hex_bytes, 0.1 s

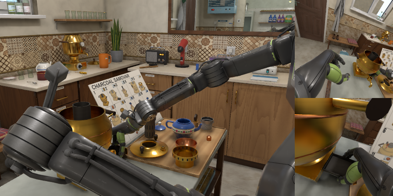R -139 493 904, -22 93 -29, -82 -2 57, 67, tips 10 8 124, 23 89 126, 6 89 125, -10 43 56, -22 42 51. L -196 240 483, 19 58 79, 97 0 -24, 20, tips 15 -22 124, 15 -71 125, 6 -43 74, -10 -40 66, -21 -39 59. Base. Camera 1279, 0 28 96, 100 0 0

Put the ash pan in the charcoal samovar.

86780682C80380E7FF75A8008008008008008008008008008008008008008008007FC7FC7FF800800800CB1800800800800800800800800800800800800800800800800800800
